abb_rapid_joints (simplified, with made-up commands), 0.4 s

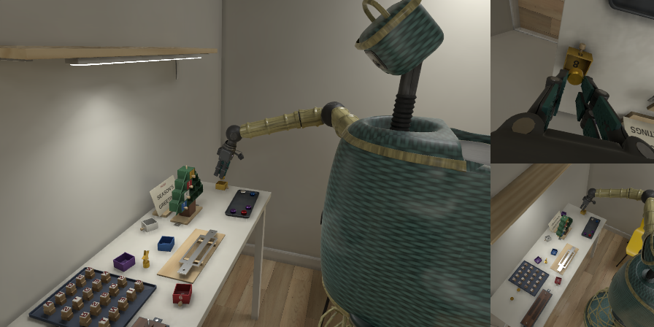R joints 107 68 58 88 -88 -56 14, 813 -587 87, 31 3 -95, -9 100 0, 25. Torso joints 662. Base. Camera 107 846 722, 35 -87 -34, -92 -38 3
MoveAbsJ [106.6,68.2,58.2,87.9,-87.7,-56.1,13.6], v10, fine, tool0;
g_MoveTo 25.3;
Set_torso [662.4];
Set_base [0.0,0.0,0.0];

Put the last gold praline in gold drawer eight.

MoveAbsJ [105.0,67.3,57.2,87.1,-87.9,-53.5,14.0], v80, fine, tool0;
g_MoveTo 23.2;
